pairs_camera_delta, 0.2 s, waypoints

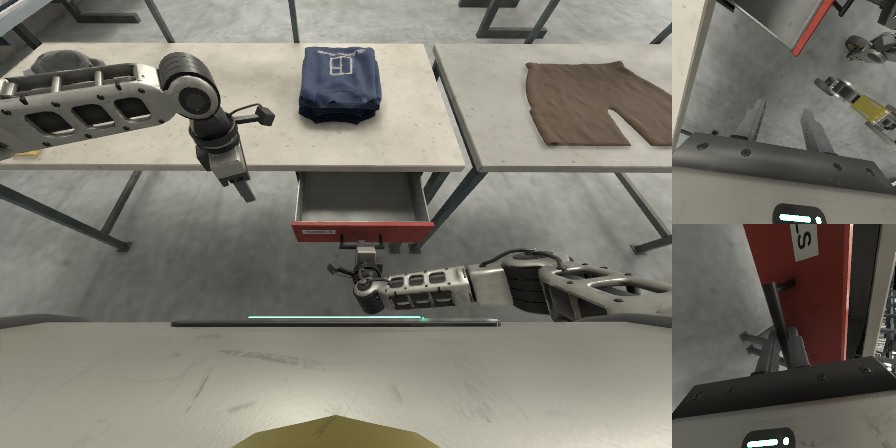R 76 70 681, 1 -42 91, 0 -91 -42, 14. L -191 -82 478, 0 47 88, 35 83 -44, 50. Base. Head 0 62. Camera 1336, 0 -47 -88

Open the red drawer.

R: position x=+0 y=+9 z=-6 rotation rx=-0.6 ry=+0.1 rz=-0.1 grip=-14 | L: position x=+0 y=+1 z=-1 rotation rx=+0.1 ry=+0.0 rz=+0.0 | base forward=-8 left=+0 turn_left=+0.0
